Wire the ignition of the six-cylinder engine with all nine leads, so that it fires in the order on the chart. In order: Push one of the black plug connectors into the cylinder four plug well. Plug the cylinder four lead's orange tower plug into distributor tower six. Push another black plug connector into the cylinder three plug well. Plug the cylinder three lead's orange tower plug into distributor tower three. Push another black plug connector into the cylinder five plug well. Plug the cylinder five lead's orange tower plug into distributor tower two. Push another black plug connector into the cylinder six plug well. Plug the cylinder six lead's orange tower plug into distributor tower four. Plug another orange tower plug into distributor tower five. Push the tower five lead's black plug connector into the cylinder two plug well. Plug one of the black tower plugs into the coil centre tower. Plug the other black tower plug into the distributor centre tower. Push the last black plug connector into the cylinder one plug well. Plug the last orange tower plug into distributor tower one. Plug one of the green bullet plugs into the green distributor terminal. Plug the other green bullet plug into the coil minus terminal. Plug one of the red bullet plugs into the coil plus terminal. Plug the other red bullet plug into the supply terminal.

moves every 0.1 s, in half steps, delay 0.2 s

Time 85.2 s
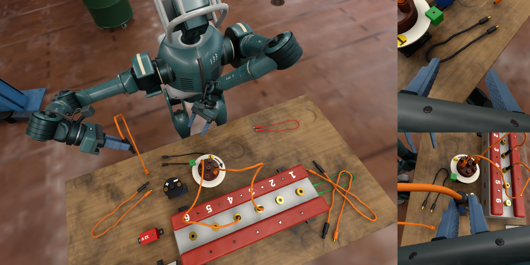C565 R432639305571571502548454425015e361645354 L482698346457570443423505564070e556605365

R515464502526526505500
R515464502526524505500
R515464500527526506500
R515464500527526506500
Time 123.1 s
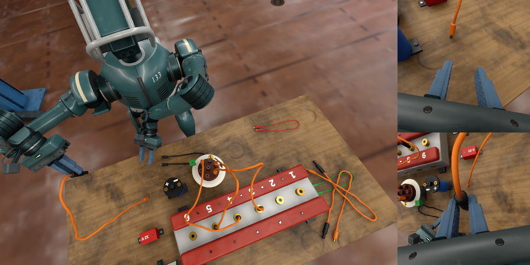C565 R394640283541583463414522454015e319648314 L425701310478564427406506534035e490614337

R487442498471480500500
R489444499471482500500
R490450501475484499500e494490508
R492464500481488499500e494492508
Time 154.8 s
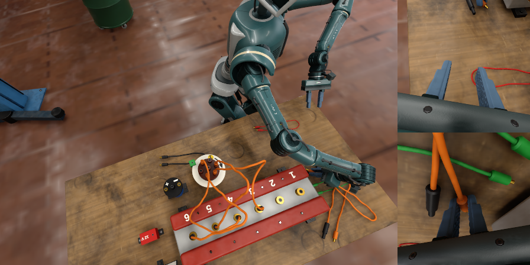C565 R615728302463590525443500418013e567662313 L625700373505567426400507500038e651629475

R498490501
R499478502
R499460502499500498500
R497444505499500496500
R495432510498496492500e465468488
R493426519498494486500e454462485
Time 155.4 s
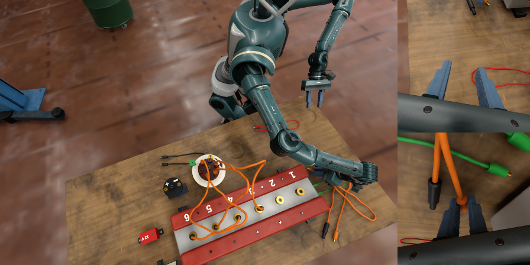C565 R615724302464590525443500418013e565660312 L625700373505567426400507500038e651629475

R492422528496492478500e439468485
R491420532494490473500
R492420536493488469500
R493418538492486467500
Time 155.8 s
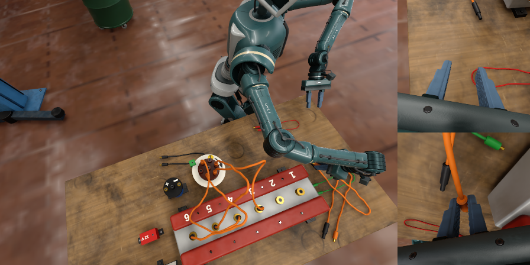C565 R614708306473594521447503415013e555653309 L625700373505567426400507500038e651629475

R491416538492486467500
R491416538493486469500
R491418538493488469500
R491416540492488467500
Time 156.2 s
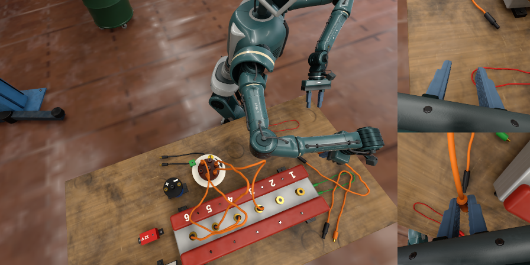C565 R612691314494599513457509410013e541649308 L625700373505567426400507500038e651629475

R491414540492486467500
R491412540490486467500
R491414540490486467500
R493412546494484466500
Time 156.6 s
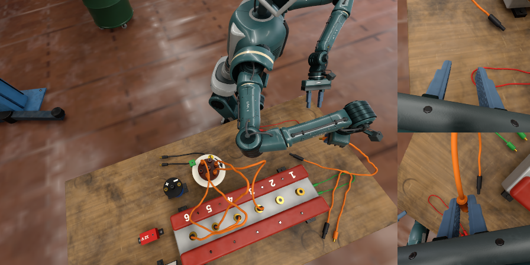C565 R610673322518598507469513406013e532646309 L625700373505567426400507500038e651629475

R495412552494484466500
R495412552494484466500
R492412542492486467500
R491412538492486467500
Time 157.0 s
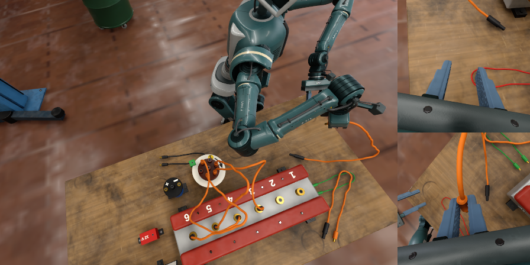C565 R609654331540591504481512402013e527645310 L625700373505567426400507500038e651629475

R491412540492488467500
R490412543492488467500
R490412543492486467500e505482503
R489414541492486467500e511480501
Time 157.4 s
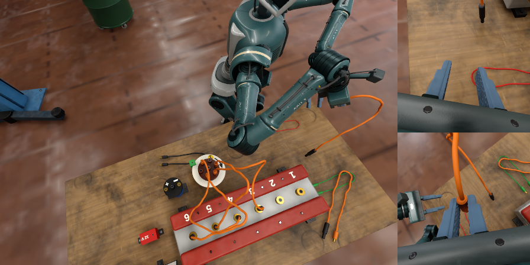C565 R607636340561579503494509401013e526643310 L625700373505567426400507500038e651629475

R489420539493488471500e515482500
R491432534492490475500
R494450523494492481500
R498470513497496489500
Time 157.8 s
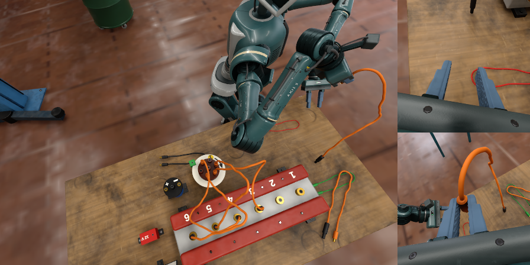C565 R605617348577563506504503400013e529640310 L625700373505567426400507500038e651630475

R499486504
hold
R500500500
hold
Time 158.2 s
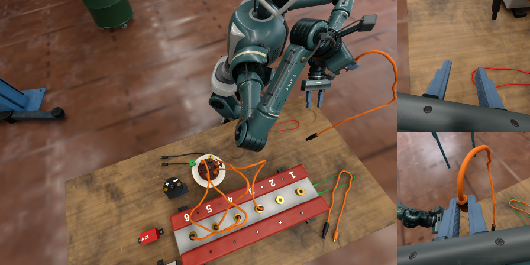C565 R604610352582556507508500400013e531637310 L625700373505567426400507500038e651629475

hold
hold
hold
hold
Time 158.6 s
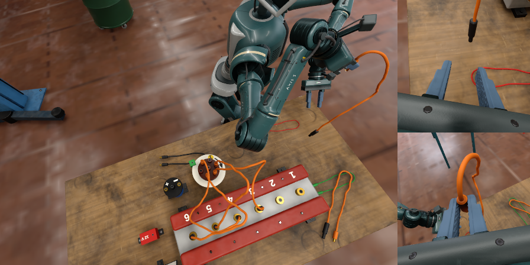C565 R604610352582556507508500400013e531637310 L625700373505567426400507500038e651629475

hold
hold
hold
R500500500499498498500
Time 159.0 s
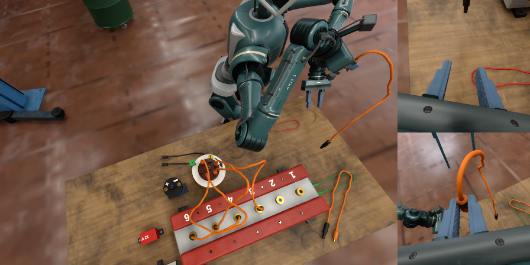C565 R604610352582556507508500400013e531637310 L625700373505567426400507500038e651629475

hold
hold
hold
hold
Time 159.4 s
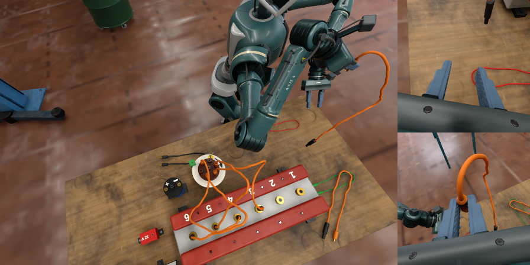C565 R604610352583556507509499400013e531638310 L625700373505567426400507500038e651629475

hold
hold
hold
hold
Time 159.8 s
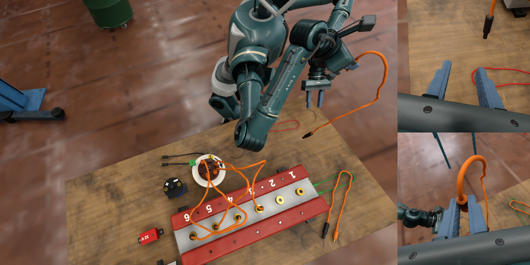C565 R604610352583556507509499400013e531638310 L625700373505567426400507500038e651629475

hold
hold
hold
hold
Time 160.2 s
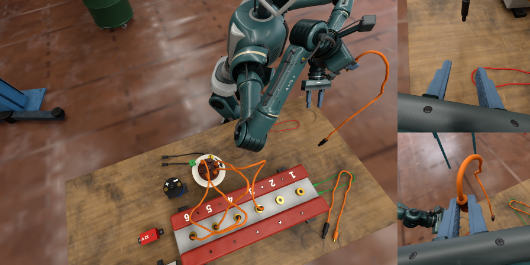C565 R604610352583556507509499400013e531638310 L625700373505567426400507500038e651629475

hold
hold
hold
hold
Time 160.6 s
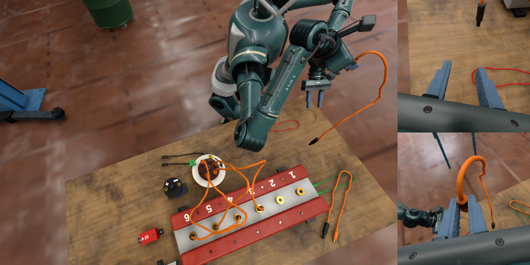C565 R604610352583556507509500400013e531638310 L625700373505567426400507500038e651629475

hold
hold
hold
hold
